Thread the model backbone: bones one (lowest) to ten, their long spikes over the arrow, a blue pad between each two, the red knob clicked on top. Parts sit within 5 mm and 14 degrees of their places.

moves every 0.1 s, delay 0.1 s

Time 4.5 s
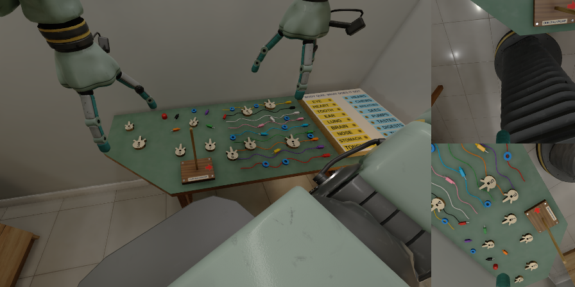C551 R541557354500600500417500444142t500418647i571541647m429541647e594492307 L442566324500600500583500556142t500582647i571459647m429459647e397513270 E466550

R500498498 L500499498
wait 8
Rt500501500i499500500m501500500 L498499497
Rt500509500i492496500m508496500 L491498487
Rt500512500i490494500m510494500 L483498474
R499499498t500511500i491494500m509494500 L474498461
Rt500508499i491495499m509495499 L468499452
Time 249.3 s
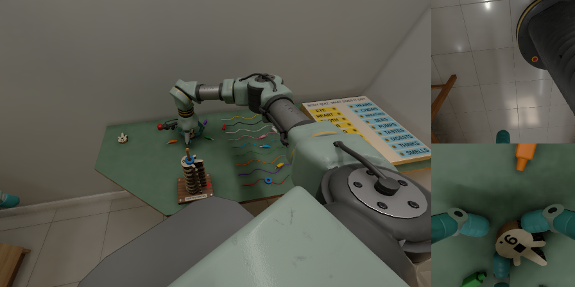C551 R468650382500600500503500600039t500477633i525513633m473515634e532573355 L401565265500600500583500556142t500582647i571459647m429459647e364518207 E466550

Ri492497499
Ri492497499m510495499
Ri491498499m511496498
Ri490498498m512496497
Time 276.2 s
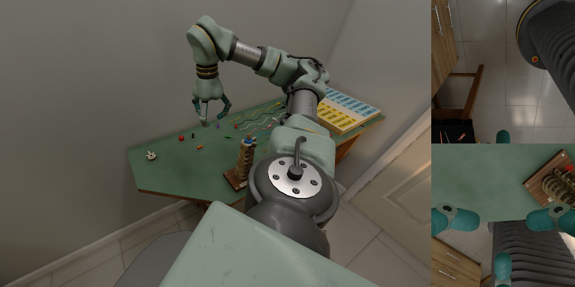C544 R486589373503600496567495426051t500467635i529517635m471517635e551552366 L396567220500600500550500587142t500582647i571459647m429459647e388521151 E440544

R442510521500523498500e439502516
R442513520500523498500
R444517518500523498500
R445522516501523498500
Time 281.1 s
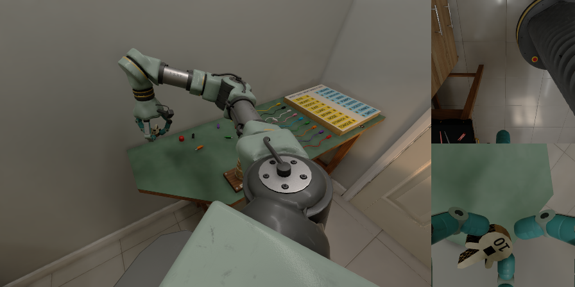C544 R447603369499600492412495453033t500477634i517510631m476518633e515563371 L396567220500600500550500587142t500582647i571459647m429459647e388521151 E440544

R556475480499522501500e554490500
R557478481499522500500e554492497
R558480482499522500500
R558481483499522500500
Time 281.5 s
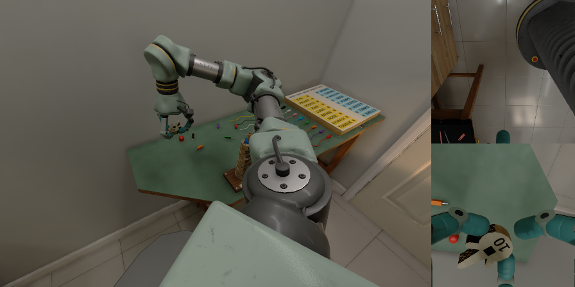C544 R467595362495600492402494479033t500477634i517510631m476518633e536560370 L396567220500600500550500587142t500582647i571459647m429459647e388520151 E440544

R559483484499522501500
R560483486498522501500
R561484488498522501500
R561484491498522501500
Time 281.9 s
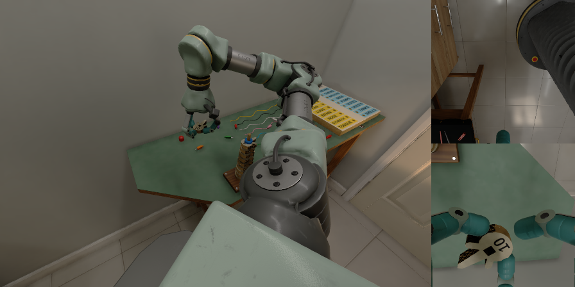C544 R488589357492599493401492507033t500477634i517510631m476518633e560551362 L396567220500600500550500587142t500582647i571459647m429459647e388521151 E440544

R561485493498523501500e568466454
R561485497498523501500e561473450
R559485500498522501500
R553486504498519501500
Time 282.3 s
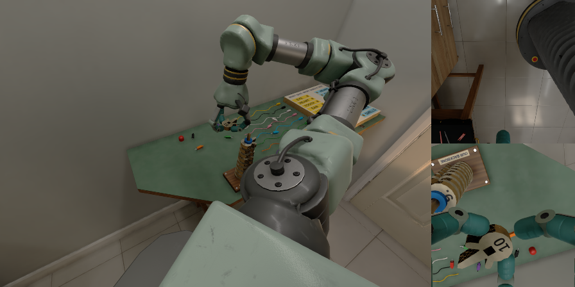C544 R507585356489599493406491532033t500477634i517510631m476518633e579542349 L396567220500600500550500587142t500582647i571459647m429459647e388521151 E440544

R544489505498516501500
R527492504
R512496502500504500500
R502498500
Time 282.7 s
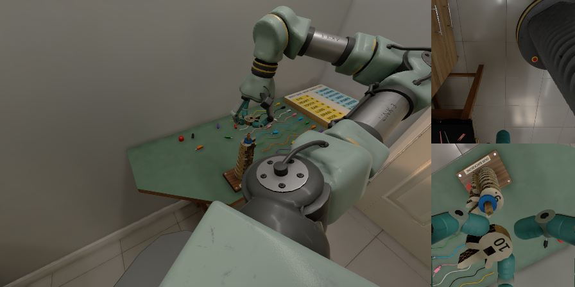C544 R521582358486599494413491548033t500477634i517510631m476518633e592537334 L396567220500600500550500587142t500582647i571459647m429459647e387521152 E440544

hold
hold
R499502490501499500500
R498506483502499500500
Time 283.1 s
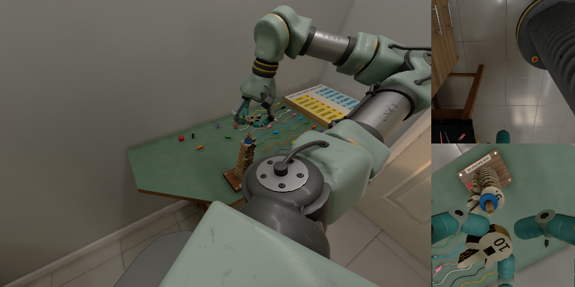C544 R521582357486599494413491548033t500477634i517510631m476518633e592537333 L396567220500600500550500587142t500582647i571459647m429459647e387521151 E440544

R498509483
R499510491
R499511497
R500512499
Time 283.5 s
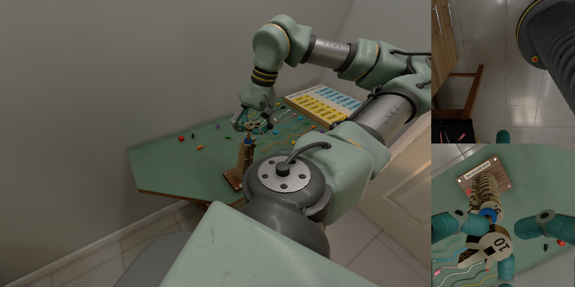C544 R520586354486599496413490548033t500477634i517510631m476518633e593539332 L396567220500600500550500587142t500582647i571459647m429459647e387521152 E440544

R500511499
R501509499
R501506499
R501505499
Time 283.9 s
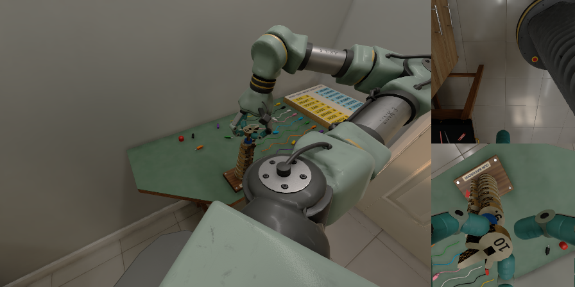C544 R520590354486599495413490548033t500477634i517510631m476518633e594540332 L396567220500600500550500587142t500582647i571459647m429459647e387521151 E440544

R501504499
R500504499
hold
hold
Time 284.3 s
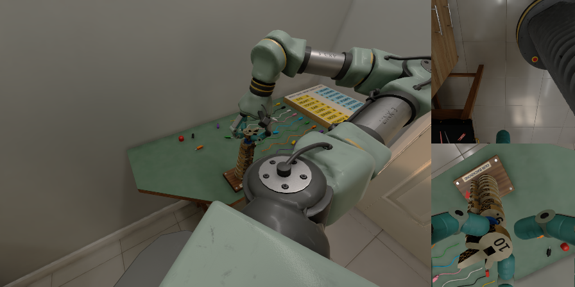C544 R520592354486599495413490548033t500477634i517510631m475518633e594540332 L396567220500600500550500587142t500582647i571459647m429459647e387521151 E440544

hold
R501502498
R501506498
R501510499
R500510499t500506496m504494498
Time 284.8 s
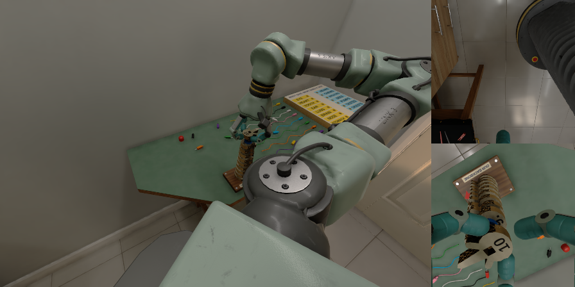C544 R520593354486599495413490548033t500477634i517510631m475518633e594540332 L396567220500600500550500587142t500582647i571459647m429459647e387521151 E440544

R501507499t500502499m501498500
Rt500499500i501500500m499500500
Rt500497500i502501500m498501500
Rt500496500i504502500m497501501
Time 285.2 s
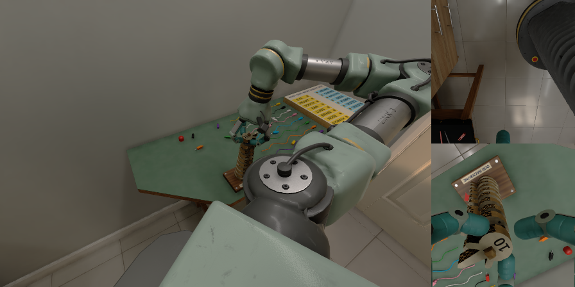C544 R520596354486599495413490548034t500476634i518510631m475519634e594541332 L396567220500600500550500587142t500582647i571459647m429459647e387521151 E440544

Rt500495500i504503500m496502502
Rt500491501i509506503m493502507
R500499499i508505504m495500504
Ri507504503m499498500
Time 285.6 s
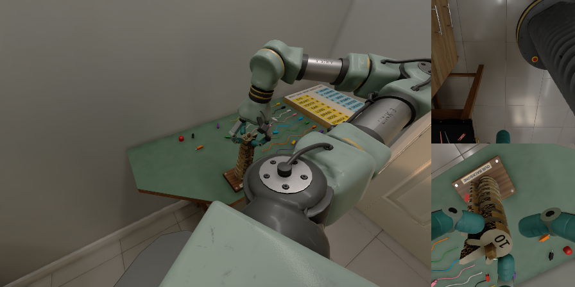C544 R520596354486599495413490548049t500469635i524514632m469521638e594541332 L396567220500600500550500587142t500582647i571459647m429459647e387521151 E440544

Rt500499500m503496496
hold
hold
R495486499500499500500e494500508
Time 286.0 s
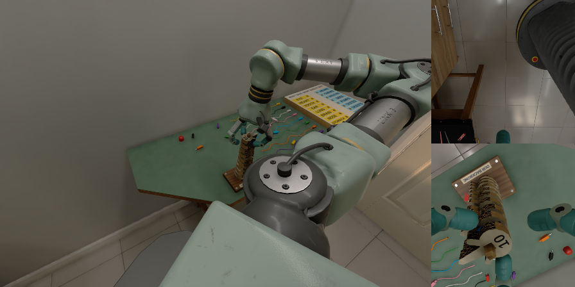C544 R520596354486599495413490548052t500466635i529517634m470517636e594541332 L396567220500600500550500587142t500582647i571459647m429459647e387521151 E440544

R488473500500497500500e488499516
R475464508501492499500e475498532
R465465517502487499500
R457473527503483499500
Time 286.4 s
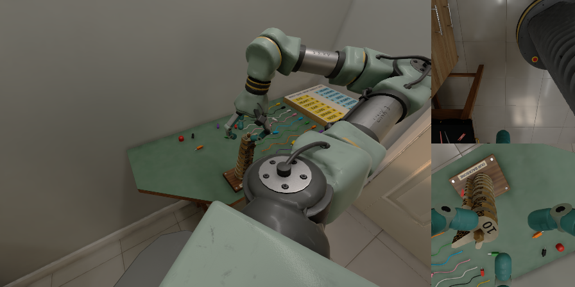C544 R516589355487599495411490544051t500466635i529517634m471517635e590541337 L396567220500600500550500587142t500582647i571459647m429459647e387521152 E440544

R454483534503482499500t500504497i496498498m503498497
R454494538503481499500t500505497i496497498m504498497
R455502539503482499500t500504498m504498498
R457508540503482499500t500502500i497498500m504498500
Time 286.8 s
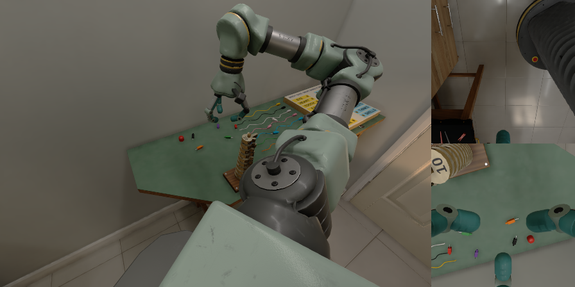C544 R498582368490599496402491520044t500470632i526515633m474515633e567546358 L396567220500600500550500587142t500582647i571459647m429459647e388521151 E440544

R457513540503482499500
R458518539503482499500t500501500i498499500e442533525
R459521539503481498500i498499499m502499499e449517518
R462524538504481498500t500502500i499500500m500500499e455506513
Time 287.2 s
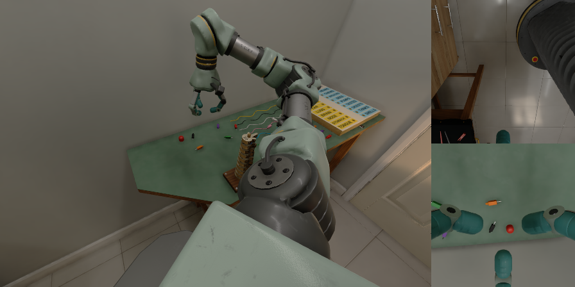C544 R483588383492600496400492497039t500471633i524513633m477514633e547558367 L396567220500600500550500587142t500582647i571459647m429459647e388521151 E440544

R463527538504481498500e457505510
R465531537504482499500m499500500
R467535536504482499500
R469539534503482499500
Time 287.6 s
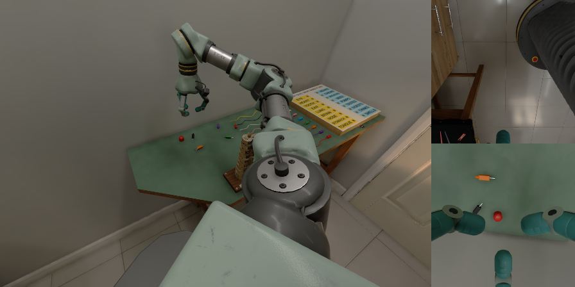C544 R469598397495600497404494474038t500473633i523513633m477514632e531561371 L396567220500600500550500587142t500582647i571459647m429459647e388521151 E440544

R471542532503481499500
R475546528503481499500
R478549525503481498500
R483553520503482498500
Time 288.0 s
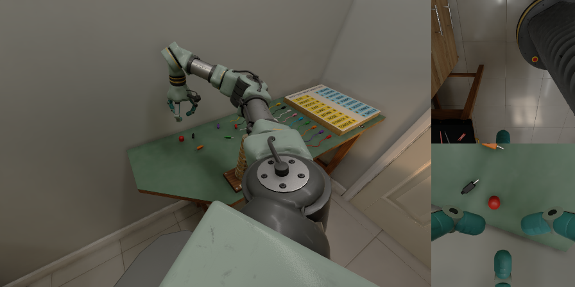C544 R459615408497600498412496452038t500473633i523514633m476513632e517567370 L396567220500600500550500587142t500582647i571459647m429459647e388521151 E440544

R486554516503482499500
R492550511503484499500
R496542506502486499500
R499525502
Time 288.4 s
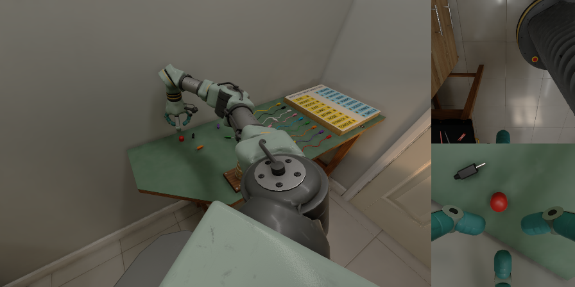C544 R454634414500600499425499434038t500473633i523514633m476513632e508574368 L396567220500600500550500587142t500582647i571459647m429459647e388521151 E440544

R501511500501496500500
hold
hold
hold
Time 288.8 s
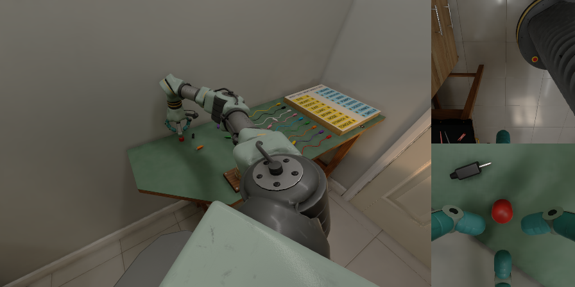C544 R454639414500600500429500430038t500473633i523514633m476513632e507576368 L396567220500600500550500587142t500582647i571459647m429459647e388521151 E440544

R501510499
R502521499501501500500
R502527499
R501522499
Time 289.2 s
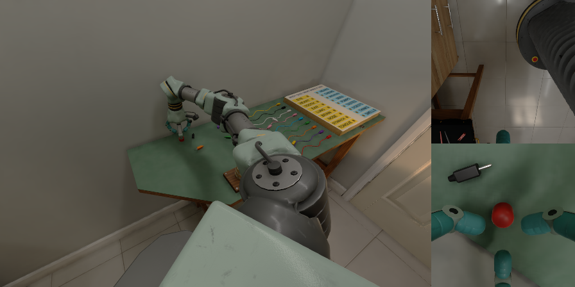C544 R454643414500600500428500430038t500473633i523514633m476513632e506577367 L396567220500600500550500587142t500582647i571459647m429459647e388521151 E440544

R500515499
R500509498
hold
hold
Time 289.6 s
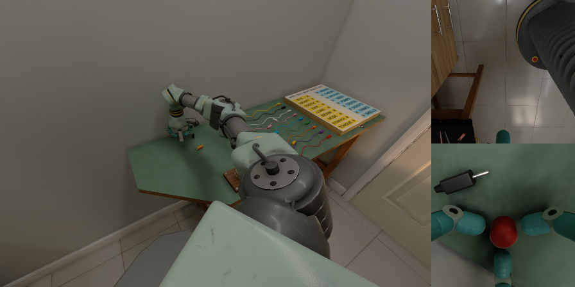C544 R454650414500600500428501431038t500473633i523514633m476513632e505581366 L396567220500600500550500587142t500582647i571459647m429459647e388521151 E440544

R501498499
Rt500504500i496498500m503498501
Rt500505500i495497500m504498501
Rm504498500
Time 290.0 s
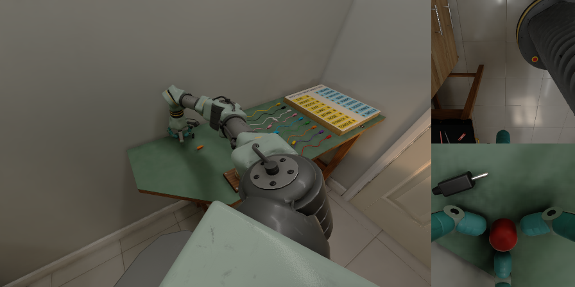C544 R454650414500600501428501431032t500476633i521512633m478512633e505581366 L396567220500600500550500587142t500582647i571459647m429459647e388521151 E440544

Rt500503500i495497500m505497500
Rt500503500i495497500m505497500
Rt500503500i495497500m505497500
Rt500504500i498499500m502499500
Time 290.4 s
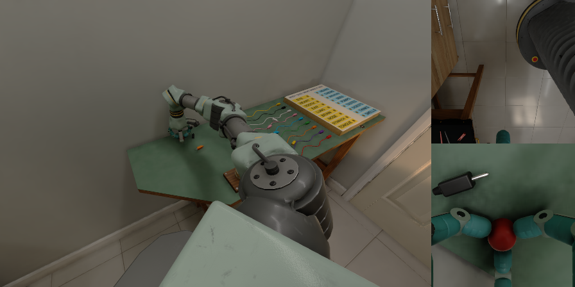C544 R454650414500600501428501431023t500479633i516509633m483510633e505581366 L396567220500600500550500587142t500582647i571459647m429459647e388521151 E440544

Rt500502498i495497496m505497496
Rt500508494i487492490m513493490
Rt500513490i480488483m520488483
Rt500515490i480489483m521488483
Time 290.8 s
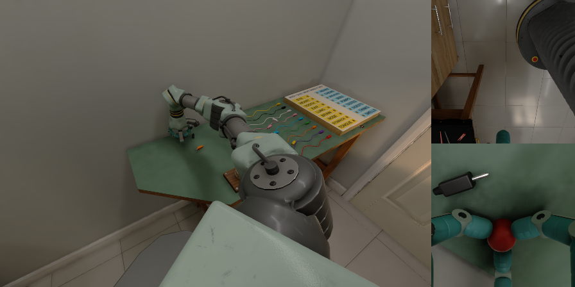C544 R454650414500600501428501431020t500481631i515508632m484509632e505581366 L396567220500600500550500587142t500582647i571459647m429459647e388521151 E440544

Rt500514491
hold
Rt500513492
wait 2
R499484499
R499468499
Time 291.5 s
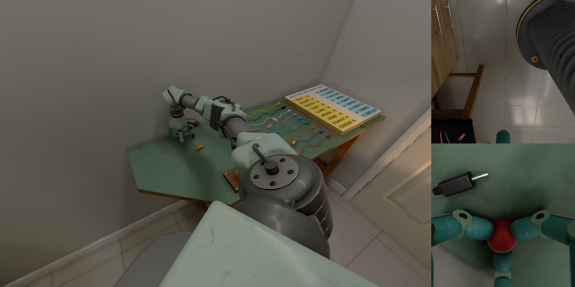C544 R454649414500600500428501431020t500481631i515508632m484509632e505581366 L396567220500600500550500587142t500582647i571459647m429459647e388521151 E440544

R500451497
R503443493
R507439487
R511440480
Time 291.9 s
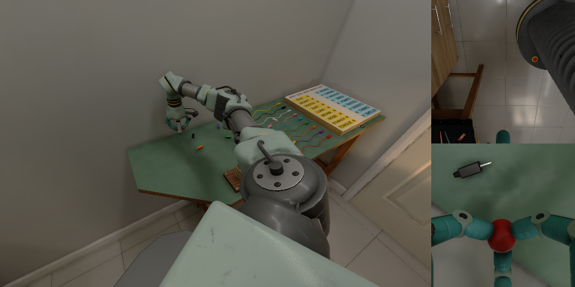C544 R454630413500600501428501431020t500481631i515508632m484509632e511572369 L396567220500600500550500587142t500582647i571459647m429459647e388521151 E440544

R516444474499500500500
R521449469
R526454465
R530458461
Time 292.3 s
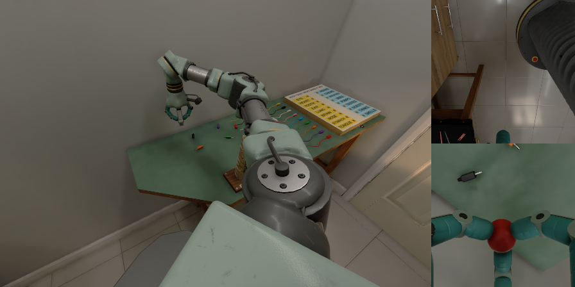C544 R461612403500600501428501431020t500481631i515508632m484509632e524563371 L396567220500600500550500587142t500582647i571459647m429459647e388521151 E440544

R533462459
R536466458
R538470458
R540473458
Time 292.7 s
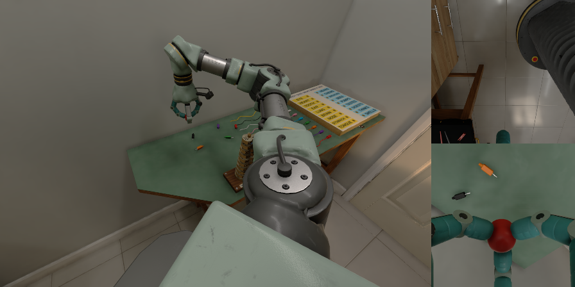C544 R474599388500600501428501431020t500481631i515508632m484509632e540557369 L396567220500600500550500587142t500582647i571459647m429459647e388521151 E440544

R542476458499499500500
R544477459
R546479460i479490483
R547480461
